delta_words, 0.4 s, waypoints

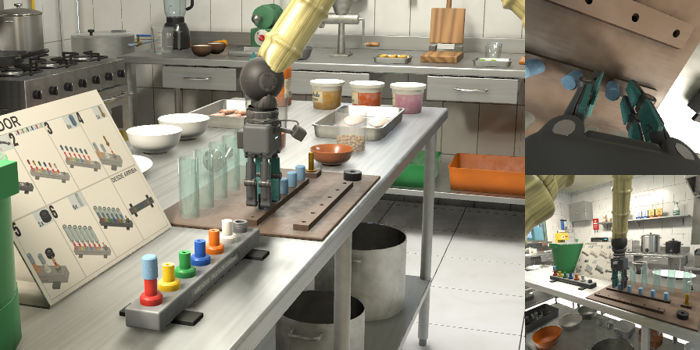R -1 459 1687, 1 100 0, -33 0 -94, 41. Base. Camera 1388, 0 24 97, 100 1 0

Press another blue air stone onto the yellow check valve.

R down 3 tipaway 0 close 40 B500500500
